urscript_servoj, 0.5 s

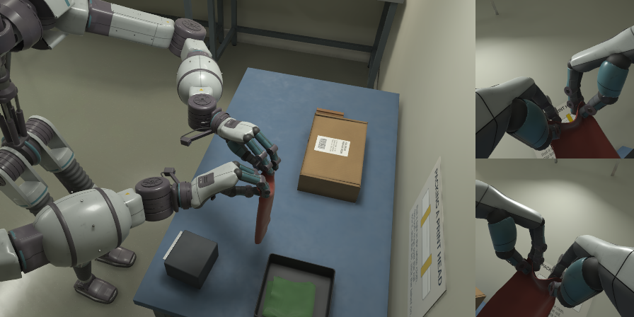R joints 92 55 -98 108 -34 -35 116, 815 -130 1153, 74 32 -58, 53 24 81, 0, tips 23 56 150, 30 75 156, 5 70 156. L joints 73 34 -73 105 -18 -44 83, 816 -55 1156, 74 -32 -59, -55 22 -81, 0, tips 23 -55 150, 30 -74 156, 6 -70 155. Torso joints 545. Base. Camera 950 -732 1939, -20 65 -74, 96 29 0
servoj([1.6108, 0.9533, -1.7132, 1.8884, -0.5923, -0.6025, 2.0269]) # right
rq_move(255) # right
set_thumb([0.023, 0.056, 0.150]) # right
set_index([0.030, 0.075, 0.156]) # right
set_middle([0.005, 0.070, 0.156]) # right
servoj([1.2774, 0.5991, -1.2780, 1.8405, -0.3177, -0.7594, 1.4549]) # left
rq_move(255) # left
set_thumb([0.023, -0.055, 0.150]) # left
set_index([0.030, -0.074, 0.156]) # left
set_middle([0.006, -0.070, 0.155]) # left
set_torso([0.545])
set_base([0.000, 0.000, 0.0000])

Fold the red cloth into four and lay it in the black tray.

servoj([1.5439, 1.0193, -1.6230, 1.7745, -0.7527, -0.4360, 2.1760]) # right
set_thumb([0.025, 0.066, 0.146]) # right
set_index([0.030, 0.068, 0.155]) # right
set_middle([0.006, 0.069, 0.155]) # right
servoj([1.3023, 0.4313, -1.2954, 1.6891, -0.3388, -0.7751, 1.4476]) # left
set_thumb([0.025, -0.066, 0.146]) # left
set_index([0.029, -0.068, 0.155]) # left
set_middle([0.006, -0.069, 0.155]) # left
set_torso([0.546])
